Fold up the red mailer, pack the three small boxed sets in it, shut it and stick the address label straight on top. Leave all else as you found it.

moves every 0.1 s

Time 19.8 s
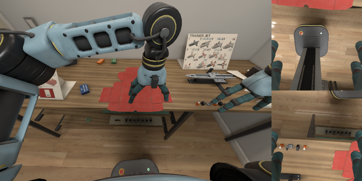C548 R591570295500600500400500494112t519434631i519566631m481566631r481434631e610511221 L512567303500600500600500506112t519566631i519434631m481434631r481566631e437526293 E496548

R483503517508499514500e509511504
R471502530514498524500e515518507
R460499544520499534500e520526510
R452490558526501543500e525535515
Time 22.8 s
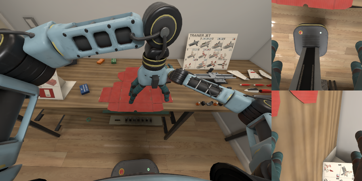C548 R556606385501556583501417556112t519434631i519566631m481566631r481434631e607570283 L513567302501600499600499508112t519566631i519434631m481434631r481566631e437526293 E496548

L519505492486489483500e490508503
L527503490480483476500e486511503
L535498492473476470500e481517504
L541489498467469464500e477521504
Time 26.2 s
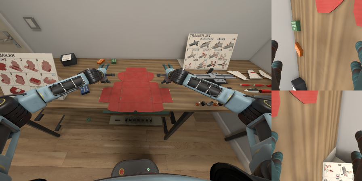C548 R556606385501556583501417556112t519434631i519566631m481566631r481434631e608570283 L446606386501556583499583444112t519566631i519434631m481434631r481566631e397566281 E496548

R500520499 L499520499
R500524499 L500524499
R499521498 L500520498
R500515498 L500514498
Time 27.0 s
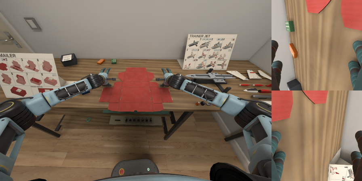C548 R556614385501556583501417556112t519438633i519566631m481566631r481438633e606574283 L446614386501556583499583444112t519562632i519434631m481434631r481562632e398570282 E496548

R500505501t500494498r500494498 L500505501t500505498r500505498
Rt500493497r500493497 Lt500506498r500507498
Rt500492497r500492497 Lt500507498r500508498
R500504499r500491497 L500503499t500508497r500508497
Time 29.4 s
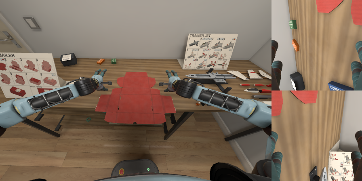C548 R556603362502556583502417556112t519434631i519566631m481566631r481433631e617568271 L446603365503556583499583444112t519566631i519434631m481434631r481567631e386565269 E496548

L499499498
R500499498
hold
hold
hold
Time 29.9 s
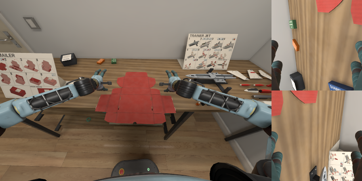C548 R556603362502556583502417556112t519434631i519566631m481566631r481434631e617568271 L445603365503556583499583444112t519566631i519434631m481434631r481566631e386565269 E496548

R499498501493505511500t500512500i500488500m500488500r500512500 L510500493496507505500t500488500i500512500m500512500r500488500
R498497504487510522500 L521501486493515510500
R498497507482514531500t500511500i500489500m500489500r500511500 L529501481491521514500t500489500i500511500m500511500r500489500
R497497507481514534500t500511499i500490499m500490499r500510499 L531502480490523515500t500489499i500510499m500510499r500490499
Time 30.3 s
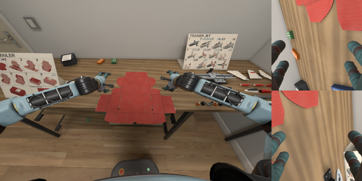C548 R556603363496567574527429565092t519446631i519554631m481554631r481445631e616567272 L452604361509562578480578440092t519554631i519446631m481446631r481555632e387563270 E496548

R498497507481515535500t500511500i500489500m500489500r500511500 L531502480490523515500t500488500i500511500m500511500r500490500e507487512
R497497507481515535500t500511500i500489500m500489500r500511500e498496505 L532502480489523515500t500488500i500511500m500511500r500490500
R498497507480515535500t500511500i500488500m500488500r500512500 L532502479489523515500t500488500i500512500m500512500r500489500
R498497507480514535500t500505500i500496500m500496500r500510500 L532502479489523515500t500489500i500511500m500511500r500489500
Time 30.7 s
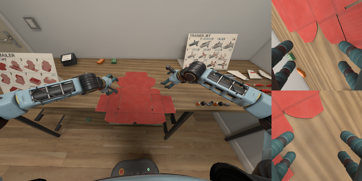C548 R554603366478577560562464570066t519460631i519542631m481542631r481458631e616566274 L463605354516573566451564441064t519539631i519458631m481458631r481543632e390559275 E496548

R498498507481514535500t500505500i500496500m500496500r500504500 L531502480489523515500t500495500i500510500m500510500r500489500
R498498507481514535500t500501500i500499500m500499500 L531502480490523515500t500496500i500505500m500505500r500496500
R498499507481515535500t500508499i500487499m500487499r500511499 L532502480490523515500i500504500m500504500r500495500
R498498507481515535500t500501500i500497500m500497500r500502500 L532502480489523515500t500496499i500504499m500504499r500496499
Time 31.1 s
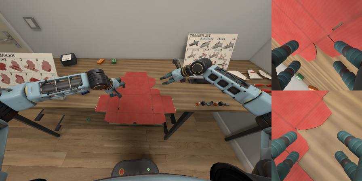C548 R553602368455576548579509561055t519465631i519536631m481536631r481465631e615568275 L474606347518583552426547451052t519533631i519465631m481465631r481535632e395556281 E496548

R498499506481515535500t500508499i500488498m500488498r500513498 L532502480489523515500t500490499i500514498m500514498r500486498
R498499506481515535500t500497500i500503500m500503500r500497500 L532501480489523515500t500501500i500501500m500501500r500498500
R498500506481515535500 L532502479490523514500r500501500
R497500506481514534500 L532502479490523514500t500505501e536489520
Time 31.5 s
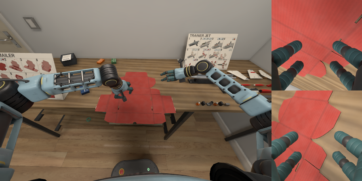C548 R552602370437565542577548543053t519465631i519534631m481534631r481467631e613571275 L483607341515591539411529466045t519531631i519470631m481470631r481530631e405553288 E496548

R497500507481514534500 L532502479490523515500
R497500506481514534500 L533502480489523515500
R497501506481515535500 L532502480489523515500
R496503507482515533500 L531505479490522514500
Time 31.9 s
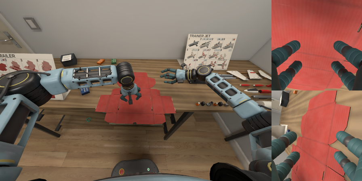C548 R551603373420542542551585513058t519463631i519537631m481537631r481463631e611577275 L495609333505597522401507492049t519533631i519467631m481467631r481532631e418551294 E496548

R492517514487511524500 L522518475493516510500
R488530521493506514500 L512531473
R488528518 L503529479499503502500
R491517510
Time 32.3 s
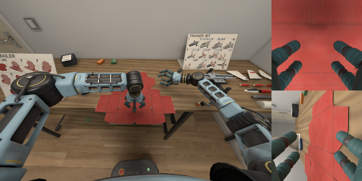C548 R548610379416532544536593501058t519463631i519537631m481537631r481463631e604585278 L499617326500598517400500503049t519533631i519467631m481467631r481533631e425553296 E496548

hold
R499500499500500499500
hold
R499499499 L499500499
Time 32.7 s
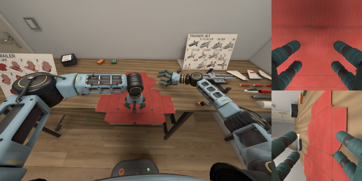C548 R547611379416532544536593501058t519463631i519537631m481537631r481463631e602585279 L499618325500598518400500503049t519533631i519467631m481467631r481533631e425554297 E496548

hold
hold
hold
L498499499
hold
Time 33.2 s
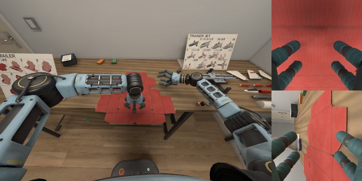C548 R547611379416532544537593501058t519463631i519537631m481537631r481463631e603585279 L499618325500598517400500503049t519533631i519467631m481467631r481533631e425554297 E496548

hold
L499500499
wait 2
R499508502 L499509499
R499517504 L499518499
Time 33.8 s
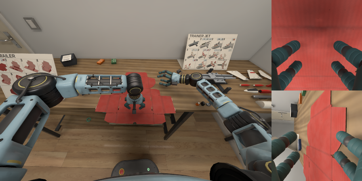C548 R547613380416532544537593501058t519463631i519537631m481537631r481463631e602585279 L499620325500598518400500503049t519533631i519467631m481467631r481533631e425554297 E496548

R498519504 L499522499
R499514503 L499519499
R499507501 L499514499
L500511498
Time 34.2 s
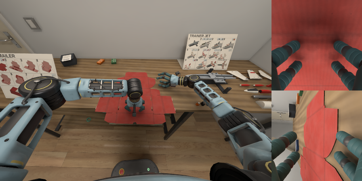C548 R547617381416532544537593501058t519463631i519537631m481537631r481463631e599587281 L499626325500598517400500503049t519533631i519468631m481467631r481533631e426558296 E496548

L500508499e503500501
R498499500e501498503 L499507499e502500501
R494499502 Li500499500
R488499506
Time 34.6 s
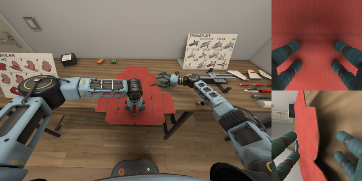C548 R546617382416532544537593501058t519463631i519537631m481537631r481463631e599586282 L499626326500598518400500503050t518533631i519468631m481468631r481533631e426557297 E496548

R481501508 Lm500499500
R476500510
R474500512 Li500499500
R475500512 L499504499
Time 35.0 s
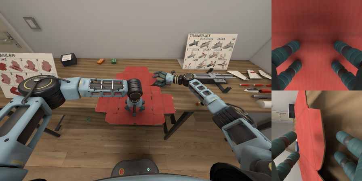C548 R539617385416532544536593501058t519463631i519537631m481537631r481463631e595587286 L499626326500598518400500503050t518533631i519467631m481467631r481532631e426557297 E496548

R481500508 L499499499
R489500504 L499494500r500501500
L501489501504500499500
L503487503510500499500t500500499
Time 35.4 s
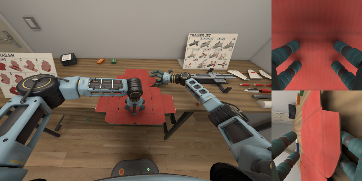C548 R535617387416533544537593501058t519463631i519537631m481537631r481463631e591587287 L499625325500598518400500503050t519533631i519467631m481467631r481533631e426556296 E496548

L505488505518500499500
L506491509525500500500t500501500
L508493511530500499500t500501500
L509495512532500499500
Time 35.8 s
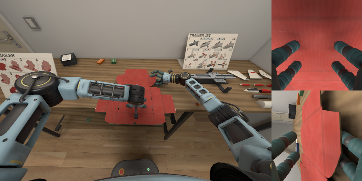C548 R535617387416532544537593501059t519463631i519537631m481537631r481463631e592587287 L502621330501589546400499503051t519533631i519467631m481467631r481533631e427553297 E496548

L510499512533500499500
L509502511532500499500
Ri500499500 L508506510528500499500e520509502
Re498499502 L506508507521500499500e518509502
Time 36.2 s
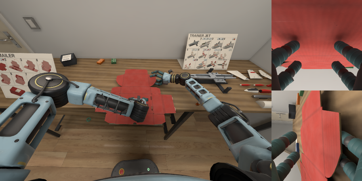C548 R535618387416532544537593501059t519463631i519537631m481537631r481463631e591587287 L505622334502568573400500503051t519534631i519467631m481467631r481533631e432556298 E496548

R499498498501499500500 L504511504513500499500e513508501
R499496496503498499500 L501512501
R498483492509493496500 L499509500
R497472486516488493500 Lt500499501
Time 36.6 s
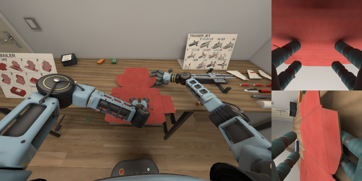C548 R535615386415532542539592508059t519463631i519537631m481539631r481463631e592586288 L506623336502561579400501502050t518534630i519468630m481467631r481533631e436557299 E496548

R497465481522485491500m500498500 Lt501498501i500498501
R498464476525483490500
R499466472526483490500m500496500
R499470469525483490500m500495500
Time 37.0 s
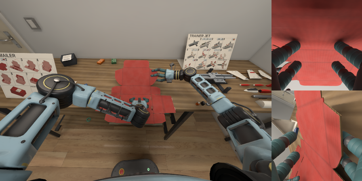C548 R534603378412531535544580541058t519463631i519537631m481540631r481463631e598585285 L506623336502561579400500502050t518534631i519468630m481467631r481533631e436557299 E496548

R498474468525484490500m500494499 Li500498501
R498479467525484489500 Li500497502
R499483466526484489500m500493499 Lt502498501
R500486464526484489500m500493499
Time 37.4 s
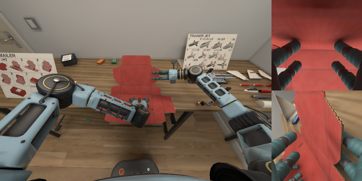C548 R534597368410533530544560567058t519463631i519537631m481539631r481463631e605583279 L506623336502561579400501502050t518534631i519468631m481467631r481533631e436557299 E496548

R500489463525484489500e520492481
R500492462525484489500m500493500 L499509501t502498500
R501495460525483490500m500493500
R502497459525483490500 Li500496501
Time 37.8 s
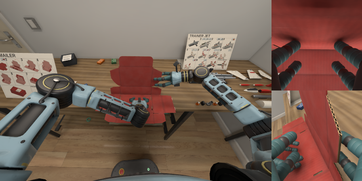C548 R534593354410537523534527590058t519463631i519537631m481537631r481463631e612581272 L506623336502561579400500503050t518534631i519468631m481467631r481533631e436557299 E496548

R503501456524481490500 Lt502497500
R504505454523480490500
R504511452521478491500
R505516452520477492500 Li500495501
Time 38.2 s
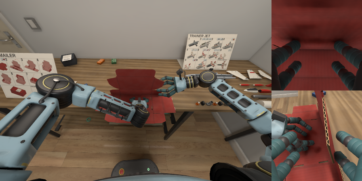C548 R536595338410542514514498599058t519463631i519537631m481536631r481463631e618578263 L506623336502561579400500503050t518533631i519468631m481467631r481533631e436557299 E496548

R505523453519477493500
R505527455518478494500 Lt502497499
R504525464513483495500m500496500e509487485
R502518477507490497500e505491492
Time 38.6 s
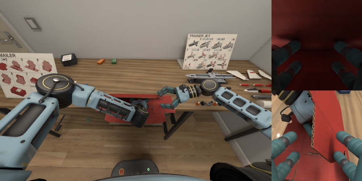C548 R537604324412547502491478597058t519463631i519537631m481536631r481463631e622574256 L506623336503561579400500503050t518534631i519468631m481467631r481533631e436557299 E496548

R500503498499499500500m500497500 L499509501
R497490518492508503500 Li500494501
R495477536486515505500
R494471546482520506500m500499500 Lt502496500
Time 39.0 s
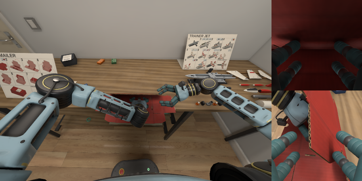C548 R537602328411545505497484599058t519463631i519537631m481534631r481463631e621575258 L506623336503561579400500503050t518533631i519468631m481467631r481533631e435557299 E496548

R494475550479522507500m500500499
R495482550477522508500m500501500
R495489550477522509500m500501500
R495493548476521510500m500501500
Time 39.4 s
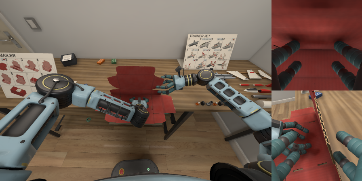C548 R535594346410539517524514596058t519463631i519537631m481535631r481463631e616579266 L506623336503561579400500503050t518533631i519467631m481467631r481533631e436557299 E496548

R496498546476520510500m500501500
R497502543475518510500m500501500
R498505541474517510500m500501500 Li500494501
R501506538475516510500 L500508501t503497500
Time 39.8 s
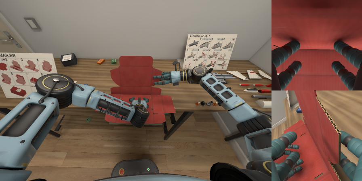C548 R534594359409535523537540584058t519463631i519537631m481536631r481463631e609582275 L506623336503561579400500503050t518533631i519467631m481467631r481533631e436557299 E496548

R511504526481513507500 L500502501t503497501
R523503512489509505500e504496498 L500496501
R533502500495505502500e512493490 L500490500t502497501
R535501494497503501500 L500485500i500501500
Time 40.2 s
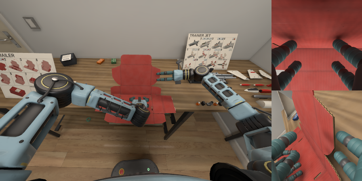C548 R542596364410533528543557570058t519463631i519537631m481537631r481463631e609581275 L506621335502562578400500503052t521531632i519462632m481467631r481533631e435556298 E496548

R525500494 L499486499t499500499i500504499
Lt498502499
L498497499t498503499
R499499500500500500500 Li500502500
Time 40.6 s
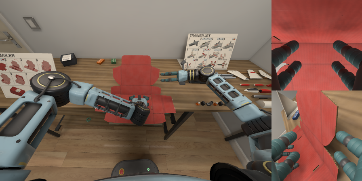C548 R546596363410533529543558569058t519463631i519537631m481537631r481463631e611580272 L506618335502562578400500503050t519532631i519466631m481467631r481533631e434554298 E496548

R499499499
hold
R501500495505495497500t500488500i500512500m500512500r500488500 L498498495500498498500
R502500490514486491500t500484500i500516500m500516500r500484500 L495496490499494493500
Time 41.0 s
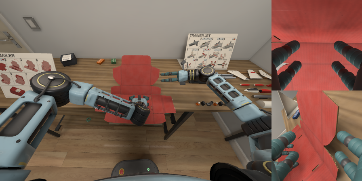C548 R546596363410534527542555572068t519457631i519541631m481541631r481459631e611580272 L505618335502562578400501501050t519533631i519467631m481467631r481533631e434554298 E496548

R503500486522478486500t500486500i500515500r500485500 L493494485498490489500
R504500483526473483500 L493494483497487487500
R504500481527471482500m500504500 L492493482497486486500
R505500481528471481500 L493493482497486486500
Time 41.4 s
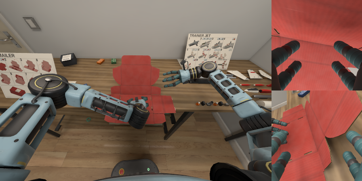C548 R548596357412545512525524594090t519447631i519553631m481552631r481447631e610579275 L503616329500565576402516487050t519533631i519467631m481467631r481533631e432556298 E496548

R504500481528471481500 L492493481497487486500
R504500481528471481500 L492493482497487486500
R504500481527471481500 L492493481497487486500e493505498
R504500480527471481500 L492493482497486486500e493506498
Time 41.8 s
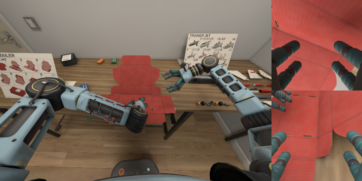C548 R550597351421562501493489599090t519447631i519553631m481553631r481447631e610576276 L501614323500567574409531472050t519533631i519467631m481467631r481533631e428559297 E496548

R504500480527471481500 L492493481497486486500
R504500480528471482500 L492493482497486487500
R501500481527470482500 L492494481497486486500
R495503482525470481500e503492500 L492494482496484484500
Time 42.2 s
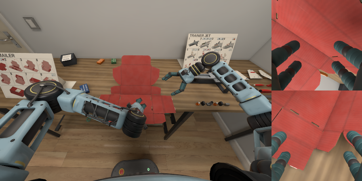C548 R552598345436577500456464583090t519447631i519553631m481553631r481447631e612574275 L498611317499570571421543456050t519533631i519467631m481467631r481533631e426562296 E496548

R483507486522469480500e495495509 L491498482495481480500
R468513490518469479500 L489502483494476475500
R455517493515468478500 L489505482494472472500
R449519495514468478500 L488507483493470470500
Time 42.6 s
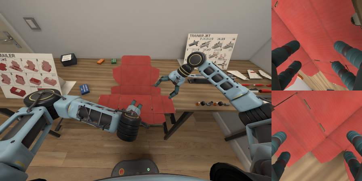C548 R542603342458591498422465552090t519447631i519553631m481553631r481447631e608573280 L495612312501575566452558434050t519533631i519467631m481467631r481533631e421569294 E496548

R448522496513468477500 L489509482493472471500
R448525496512468476500 L490512481494475474500
R449532498509471475500 L492518479496481480500e487522485
R452541501506474475500 L495528478e493519488
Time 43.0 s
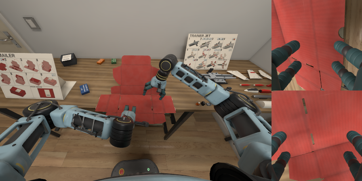C548 R525612341485599499402485516090t519447631i519553631m481553631r481447631e594575293 L493617305506579561489562422050t519533631i519467631m481467631r481533631e416579288 E496548

R462544502504481479500 L498533480
R476541501502489487500 L499532487
R489533500 L500525493
R497526499 L500518497
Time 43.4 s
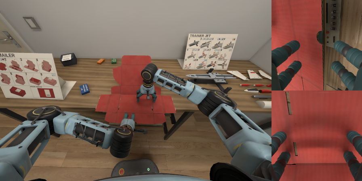C548 R518624342500600500400500503090t519447631i519553631m481553631r481447631e580577298 L493626301506579561492562422050t519533631i519467631m481467631r481533631e415584285 E496548

R500518499 L501511503
R500512498 L501506511
R500512499 L500503521
L500501527e496492503
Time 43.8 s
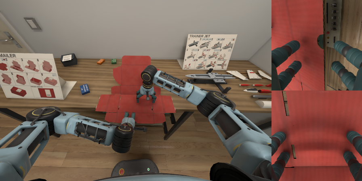C548 R518627343500600501400500503090t519446631i519552631m481553631r481446631e580578299 L493630306506579561492562422050t519533631i519467631m481467631r481533631e414584286 E496548

L500500524e497492503
Rt500501501 L500499516
Rr500501500 L500500507
hold
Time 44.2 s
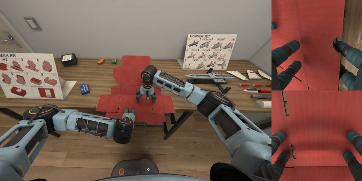C548 R517627343500600500400500503090t519446631i519552631m481553631r481446631e580578299 L493629311506579561492562422050t519533631i519467631m481467631r481533631e414582287 E496548

Rt500502501
Ri500502501r500502501
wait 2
Rm500501500 L501500501
Ri500502500 L501500502
hold
Rt500502500
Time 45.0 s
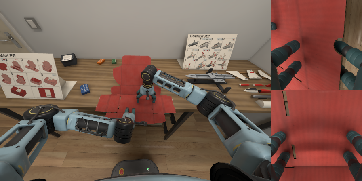C548 R518627343500600500400500503090t519446631i519553631m481553631r481447631e579578299 L493629312506579561492562422050t519533631i519467631m481467631r481533631e414582287 E496548

hold
hold
L498490502494500498500
Rt500502501 L496480504488501496500
L494476506483502494500
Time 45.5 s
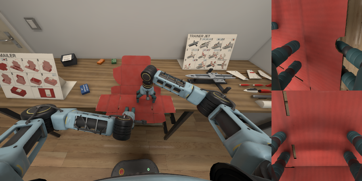C548 R517627343500600500400500503090t519447631i519553631m481553631r481447631e579578299 L492627312508582557493558419050t519533631i519467631m481467631r481534631e412581286 E496548

Rt500503501 L493478508480503493500r500499500
L493481510479503493500r500498500
L493483513478504493500i500502500m500502500
L493485516478504493500t500493500i500510499m500510499r500490499
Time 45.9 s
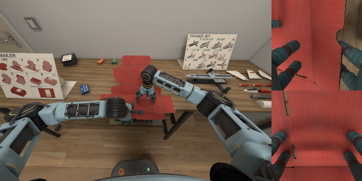C548 R518627343500600500400500503090t519447631i519553631m481553631r481447631e579578299 L490621314516592537494538408052t519535631i519467631m481467631r481536631e406577285 E496548

L493486518478504492500t500488498i500518496m500518496r500481496
Ri500502501m500500501 L494488521478503492500t500486497i500520495m500520495r500478495
L495490523479501491500t500493499i500509498m500508498r500489498
L496492528481499492500t500493500i500504500m500504500r500492499e505494506
